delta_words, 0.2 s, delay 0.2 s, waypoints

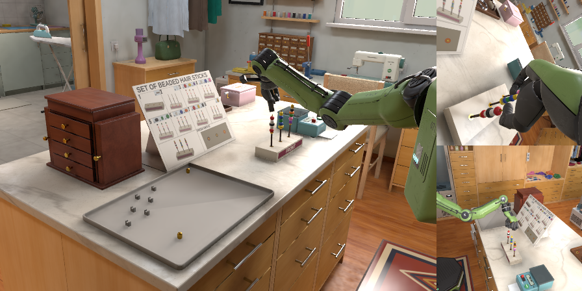R 209 378 1346, 31 95 0, 6 -2 100, 10, tips 18 30 106, 18 65 108, 7 43 74, -10 40 66. Base. Camera 551, 1 36 93, 100 -4 0

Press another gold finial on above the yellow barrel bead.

R left 35 down 15 near 43 tipnear 3 ccw 8 tipright 3i500500500m500500500r500500500 B500500500
